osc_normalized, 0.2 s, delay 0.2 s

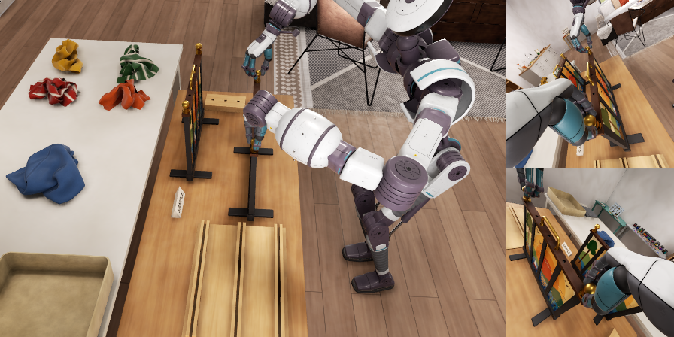R 623 -222 397, -1 0 -100, 92 40 -1, 18, tips 21 40 152, 34 78 154, 9 78 154. L 689 217 398, 1 0 -100, -13 99 0, 18, tips 21 -38 153, 34 -78 155, 9 -76 154. Base. Camera 884 1494 1453, -11 -73 -67, -99 11 4

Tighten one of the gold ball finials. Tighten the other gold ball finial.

[-0.001, 0.004, -0.001, -0.003, 0.004, -0.559, 0.94, 0.000, 0.000, 0.000, 0.000, 0.000, 0.000, 0.000, 0.000, 0.000, -0.001, -0.005, 0.000, -0.001, 0.005, -0.549, 0.94, 0.000, 0.000, 0.000, 0.000, 0.000, 0.000, 0.000, 0.000, 0.000, 0.000, 0.000, 0.000]
